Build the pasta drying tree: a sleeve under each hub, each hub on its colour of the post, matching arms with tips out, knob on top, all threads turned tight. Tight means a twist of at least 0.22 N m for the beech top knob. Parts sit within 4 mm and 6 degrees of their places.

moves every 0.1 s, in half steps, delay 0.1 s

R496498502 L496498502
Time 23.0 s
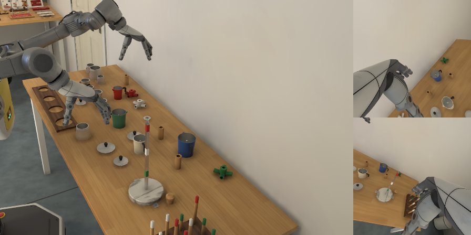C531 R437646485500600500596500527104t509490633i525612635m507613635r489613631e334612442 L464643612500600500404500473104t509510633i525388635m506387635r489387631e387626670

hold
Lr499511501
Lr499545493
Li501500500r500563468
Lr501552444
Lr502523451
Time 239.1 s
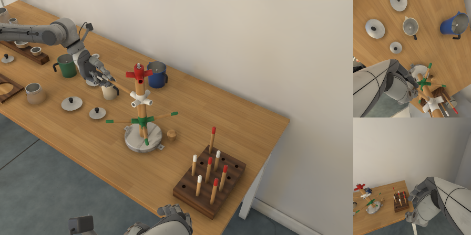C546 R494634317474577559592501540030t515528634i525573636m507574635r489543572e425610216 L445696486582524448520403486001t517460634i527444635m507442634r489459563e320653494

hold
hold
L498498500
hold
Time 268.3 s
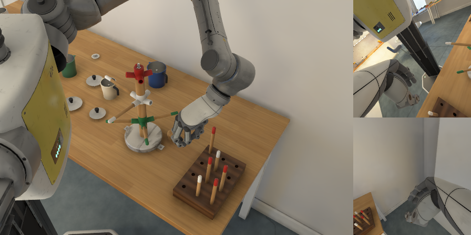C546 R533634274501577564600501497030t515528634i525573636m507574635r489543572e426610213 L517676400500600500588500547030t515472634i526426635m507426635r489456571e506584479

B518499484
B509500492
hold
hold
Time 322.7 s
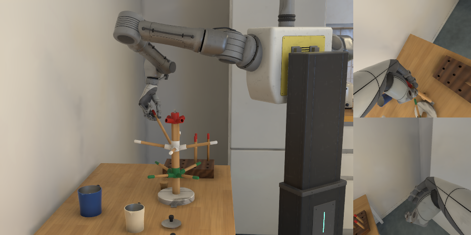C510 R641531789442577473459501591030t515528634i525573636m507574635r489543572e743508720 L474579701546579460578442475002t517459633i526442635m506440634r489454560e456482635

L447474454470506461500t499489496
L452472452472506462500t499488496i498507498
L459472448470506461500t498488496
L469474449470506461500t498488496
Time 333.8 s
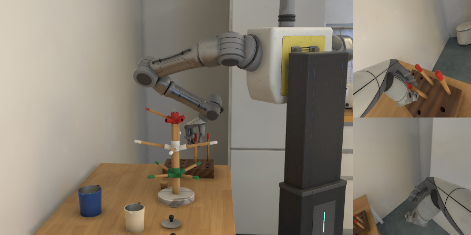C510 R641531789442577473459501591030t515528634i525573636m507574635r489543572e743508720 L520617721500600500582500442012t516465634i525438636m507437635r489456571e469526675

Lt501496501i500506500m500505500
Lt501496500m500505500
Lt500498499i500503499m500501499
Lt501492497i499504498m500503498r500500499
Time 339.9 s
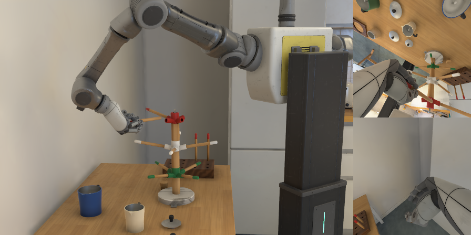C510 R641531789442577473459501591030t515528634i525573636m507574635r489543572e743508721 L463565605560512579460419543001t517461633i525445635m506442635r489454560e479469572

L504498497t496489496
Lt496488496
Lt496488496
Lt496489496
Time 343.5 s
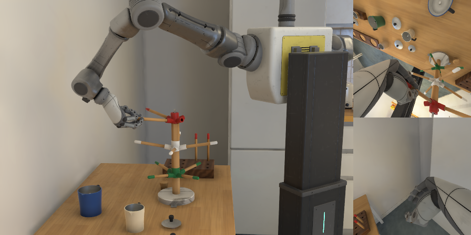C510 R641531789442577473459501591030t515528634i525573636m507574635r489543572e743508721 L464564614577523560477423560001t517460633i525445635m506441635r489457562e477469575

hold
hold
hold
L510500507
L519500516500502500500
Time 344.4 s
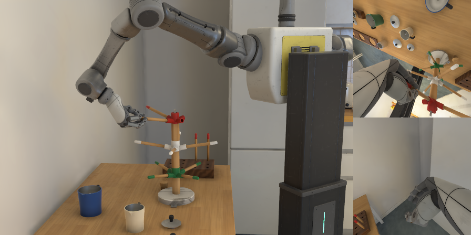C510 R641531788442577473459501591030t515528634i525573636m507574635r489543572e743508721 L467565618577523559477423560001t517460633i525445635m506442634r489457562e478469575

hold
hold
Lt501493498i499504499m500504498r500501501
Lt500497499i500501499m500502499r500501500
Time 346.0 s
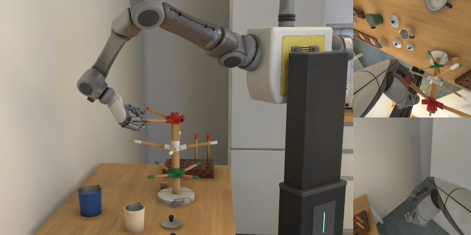C510 R641531788442577473459501591030t515528634i525573636m507574635r489543572e743508721 L467565618577524559478423560031t515473635i526426636m507427635r489457570e478468574

L455488460
L430482443507504504500
L420476441513512509500
L438468467525524517500
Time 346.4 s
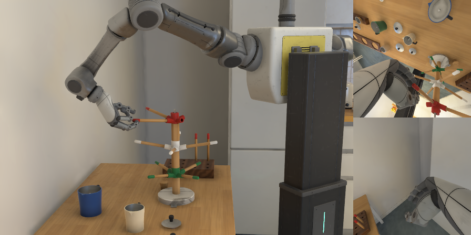C510 R641531789442577473459501591030t515528634i525573636m507574635r489543572e743508721 L457562610578524558480421558030t515473634i526426636m507427636r489457571e477469575

L465458503537534525500
L491450540540542527500
L509448567539546524500e521490479
L527448594538548523500
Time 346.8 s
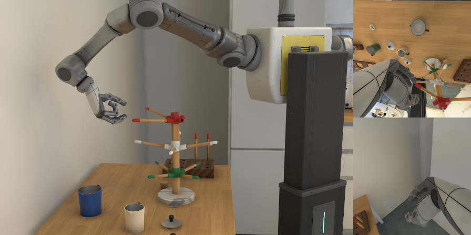C510 R641531788442577473459501591030t515528634i525573636m507574635r489543572e743508721 L450554611587525543507408539030t515473634i526426636m507427636r489457571e478468574

L539448611537550520500
L552450621534550517500
L562456628533550514500
L569462632530548512500
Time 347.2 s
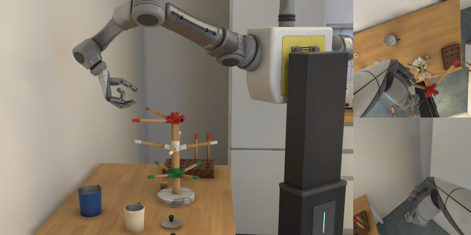C510 R641531788442577473459501591030t515528634i525573636m507574635r489543572e743508721 L459544634594530516529405508030t515473634i526426636m507427636r489457571e480468572

L574466630527546509500
L581470629525544508500
L585474627526542506500
L587478626525542503500
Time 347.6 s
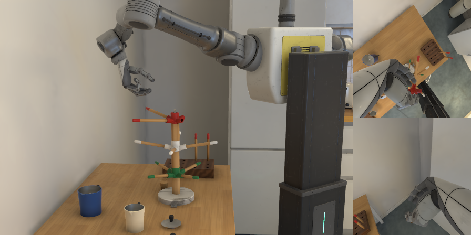C510 R641531789442577473459501591030t515528634i525573636m507574635r489543572e743508721 L474537660592537491535408480030t515473634i526426636m507427636r489457571e473470580

L590482625523542503500
L593486624523542503500e449520609
L596488621523540503500
L597490619524540501500
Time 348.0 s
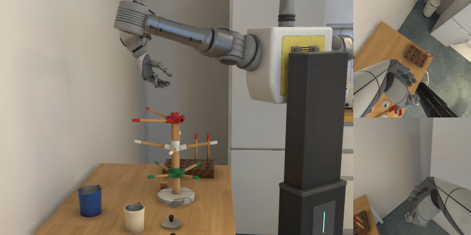C510 R641531789442577473459501591030t515528634i525573636m507574635r489543572e743508721 L491534685585544469527415455030t515473634i526426636m507427636r489457571e463475598

L601494617524540501500
L602498615524542501500e480522649
L605498612522542500500e493522655
L608502611523542498500e505524656
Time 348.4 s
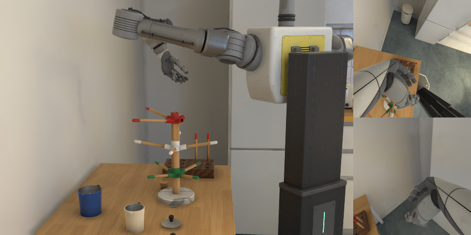C510 R641531789442577473459501591030t515528634i525573636m507574635r489543572e743508720 L510533709571551452512424436030t515473634i526426636m507427636r489457571e456479625

L608504611526542497500e519528656
L610506608526542497500
L612508604526542497500
L612510602526544497500
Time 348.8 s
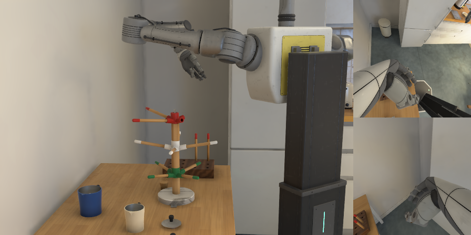C510 R641531789442577473459501591030t515528634i525573636m507574635r489543572e743508720 L531534731555560442489436424030t515473634i526426636m507427636r489457571e459484657

L613512600529546496500e572532643
L616516600530548497500e585530635
L616518595531550495500e596534627
L615518592533552496500e603536613
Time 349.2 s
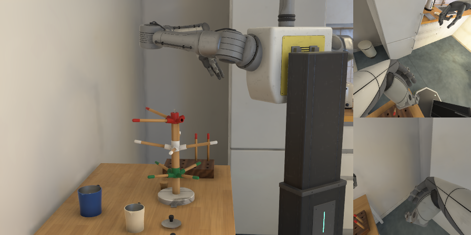C510 R641531789442577473459501591030t515528634i525573636m507574635r489543572e743508720 L553537753535571439461452421030t515473634i526426636m507427636r489457571e473489686

L613520587534552494500e612534604
L608520580537554494500
L600522569537554494500
L591520560537554494500
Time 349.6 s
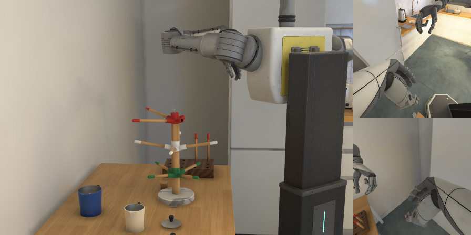C510 R642532789442577473459501591030t515528634i525573636m507574635r489543572e743508720 L574541772515584448431472434030t515473634i526426636m507427636r489457571e494496708

L582520551537552494500
L571518542538552494500e586518538
L559518534538552494500e575518528
L548514524539552493500e559520520
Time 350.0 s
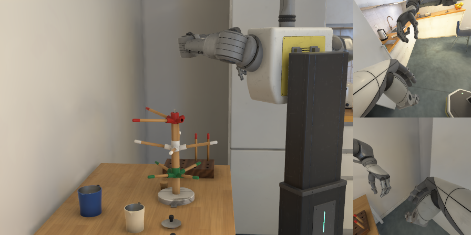C510 R641532789442577473459501591030t515528634i525573636m507574635r489543572e743508720 L590545784502595468409488460030t515473634i526426636m507427636r489457571e513501719

L537512516537550494500e545520513
L522508506532542494500e525514508
L511504501525534494500
L504498497520524496500
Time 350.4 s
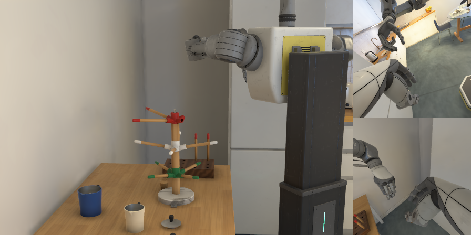C510 R642532789442577473459501591030t515528634i525573636m507574635r489543572e743508720 L597548788499600492401498490030t515473634i526426636m507427636r489457571e522504721

L503500495514518498500
L501500494507510499500
L500498496
hold
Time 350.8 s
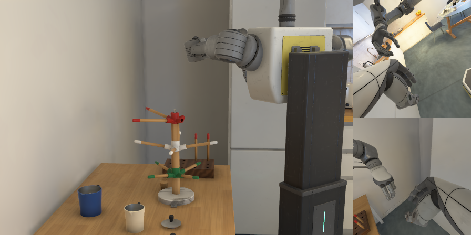C510 R641531789442577473459501591030t515528634i525573636m507574635r489543572e743508720 L597548789500600500400500501030t515473634i526426636m507427636r489457571e521505721

hold
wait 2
L496498494
L495498491
hold
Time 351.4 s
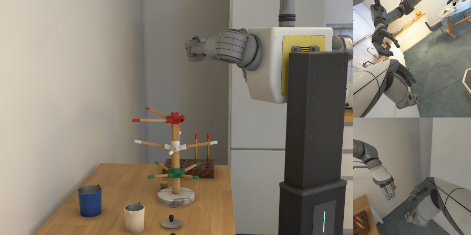C510 R641531789442577473459501591030t515528634i525573636m507574635r489543572e743508720 L597548789500600500400500501030t515473634i526426636m507427636r489457571e521505721

hold
hold
B499499501
B498497507
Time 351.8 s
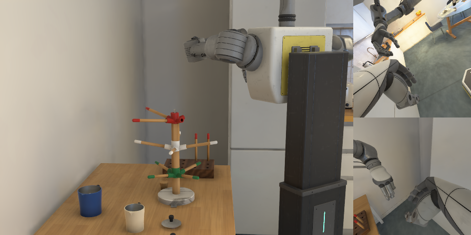C510 R641531789442577473459501591030t515528634i525573636m507574635r489543572e743508720 L597548788500600500400500501030t515473634i526426636m507427636r489457571e521506721

B495494517
B493490528
B490486538
B488482547
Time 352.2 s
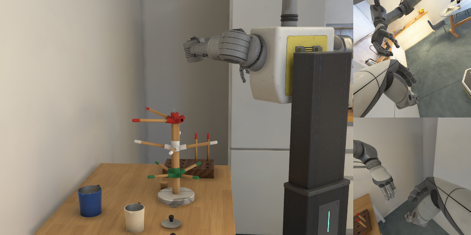C510 R636531790443577470453501589030t515528634i525573636m507574635r489543572e743508725 L592548787500600500400500495030t515473634i526426636m507427636r489457571e520506717

B485478556
B483475564
B482473570
B481471576
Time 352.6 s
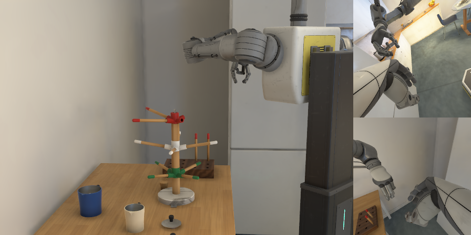C510 R622531791449577461439501580030t515528634i525573636m507574635r489543572e738508744 L579548781500600500402500479030t515473634i526426636m507427636r489457571e519506701

B480469580
B479467583
B479467585
B479467585
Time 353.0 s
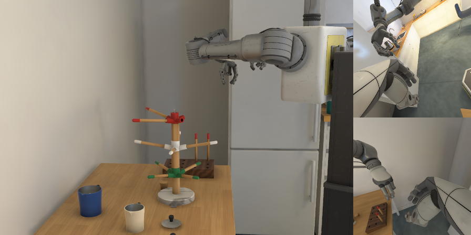C510 R602531789460577450423501563030t515528634i525573636m507574635r489543572e726508770 L562548769500600500410500457030t515473634i526426636m507427636r489457571e523506678

B479467584
B479468581
B481470577
B482472573
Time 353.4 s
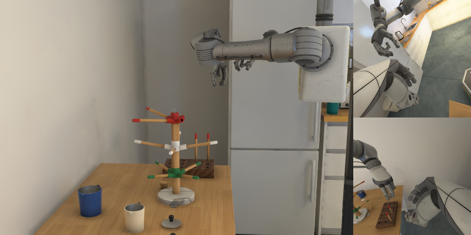C510 R583531783473577442410501543030t515528634i525573636m507574635r489543572e707508793 L549548754500600500422500437030t515473634i526426636m507427636r489457571e532506656

B483474567
B485478559
B487481550
B489485541
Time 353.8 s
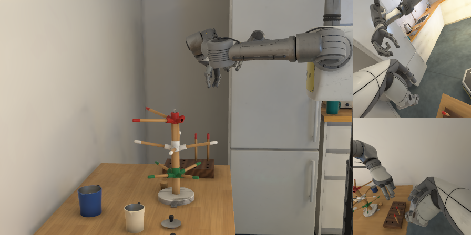C510 R569531775484577438403501526030t515528634i525573636m507574635r489543572e688507808 L540548740500600500435500424030t515473634i526426636m507427636r489457571e542506639

B491488531
B494492521
B497496511
hold
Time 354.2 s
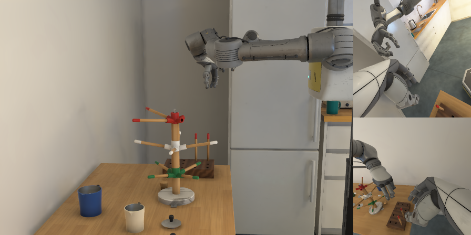C510 R563531770489577437402501518030t515528634i525573636m507574635r489543572e678507814 L538548733500600500442500419030t515473634i526426636m507427636r489457571e549506632

hold
hold
hold
hold
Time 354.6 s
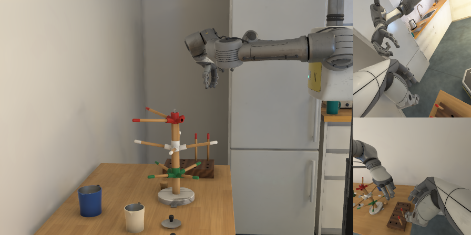C510 R563531770489577437402501518030t515528634i525573636m507574635r489543572e677508814 L538548733500600500442500418030t515473634i526426636m507427636r489457571e550506632

L503522499502498501500
L501550498503496499500
L500580500
L500594500503498499500
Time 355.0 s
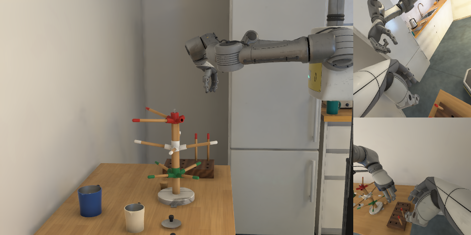C510 R563531770489577437402501518030t515528634i525573636m507574635r489543572e677508814 L538555733500600501443501418030t515473634i526426636m507427636r489457571e550509631

L500602500e513558511
L501602498e514554512
L501602498e517554520
L501602498e521554521
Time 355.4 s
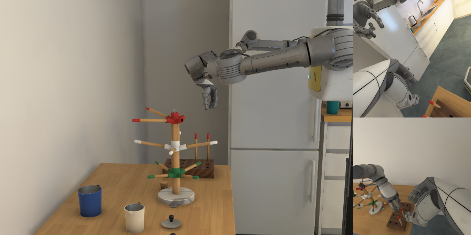C510 R563531770489577437402501518030t515528634i525573636m507574635r489543572e677508814 L537576734501600501444502417030t515473634i526426636m507427636r489457571e552521632

L502590496499502502500
L502576496
L504554497499502502500
L504534497499502502500
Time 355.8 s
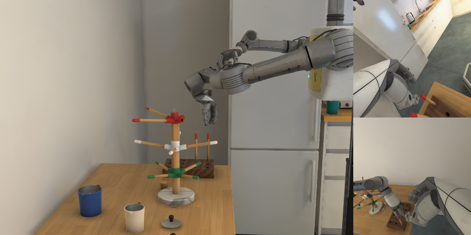C510 R563531770489577437402501518030t515528634i525573636m507574635r489543572e677508814 L537595734501600501443501418030t515473634i526426636m507427636r489457571e556531635

L502516496499502502500
L502504496
hold
hold
hold
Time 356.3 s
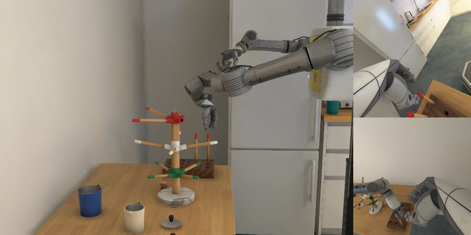C510 R563531770489577437402501518030t515528634i525573636m507574635r489543572e677508814 L537598734500600500442500419030t515473634i526426636m507427636r489457571e557533637

hold
L500516496
L496534494
L496546494e514508527
L500546496e511500528
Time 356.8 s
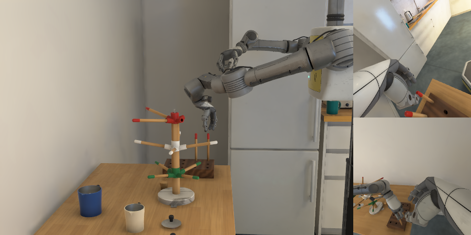C510 R563531770489577437402501518030t515528634i525573636m507574635r489543572e677508814 L536602733500600500442500418030t515473634i526426636m507427636r489457571e558535638

L500546496e512498530
L504544497500500500500e517502533
L502540496e519506534
L504534497
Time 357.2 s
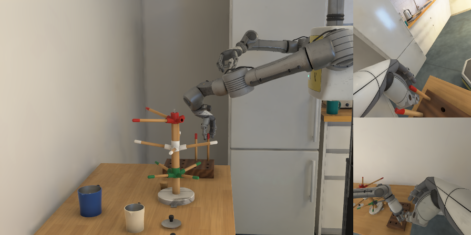C510 R563531770489577437402501518030t515528634i525573636m507574635r489543572e677507814 L536612733500600500442500419030t515473634i526426636m507427636r489457571e560535642

L504520497
hold
hold
hold
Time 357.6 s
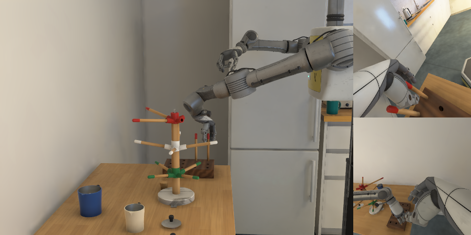C510 R563531770489577437402501518030t515528634i525573636m507574635r489543572e677508814 L536617733500600500442500419030t515473634i526426636m507427636r489457571e562537645

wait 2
L504494497
hold
L502496496
hold
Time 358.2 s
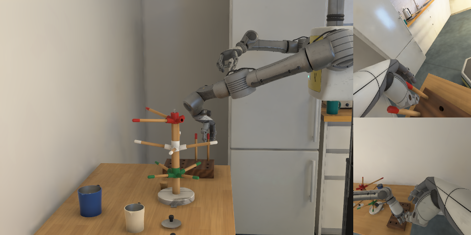C510 R563531770489577437402501518030t515528634i525573636m507574635r489543572e677508814 L536617733500600500442500419030t515473634i526426636m507427636r489457571e562536645

hold
Lt500499500i500502500m500502500
Lt501496501i500506500m500506500
hold
Lt501495500i500506500m500506500
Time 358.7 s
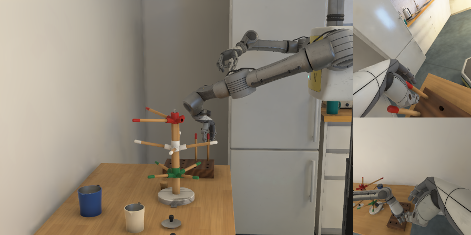C510 R563531770489577437402501518030t515528634i525573636m507574635r489543572e677508814 L536617733500600500442500419024t515470634i526430636m507431636r489457571e562536645

Lt501494500i500506500m500506500
Lt501494500i500506500m500506500
Lt501495500i500506500m500506500
Lt501495500i500506500m500506500
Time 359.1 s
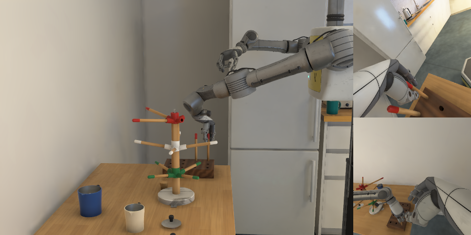C510 R563531770489577437402501518030t515528634i525573636m507574635r489543572e677508814 L536617733500600500442500419010t516464635i526437636m507438636r489457571e562536645

Lt501495500i500506500m500506500
Lt500497499i499502499m500502499
Lt501492497i499504498m499503497r500500499
Lt501486495i498505497m499505496r500500497
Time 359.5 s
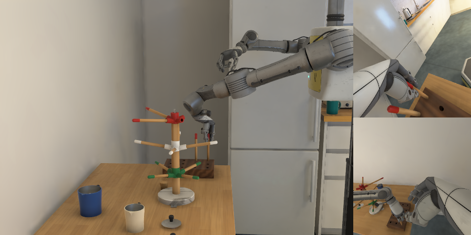C510 R563531770489577437402501518030t515528634i525573636m507574635r489543572e677508814 L536617733500600500442500419005t516462635i526441636m507442636r489457571e562536645

L504492497t501485495i498507497m499506497
L504468497t501489496r500500497
L504438497t500492497m500503499r500500497e477464484
L503406495t500492497r500500497e466442474
